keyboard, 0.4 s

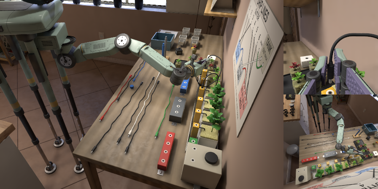R 362 570 999, 75 2 66, 66 -2 -75, 11. Base. Camera 724, -1 63 78, 100 1 0

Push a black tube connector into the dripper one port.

> f19 x11
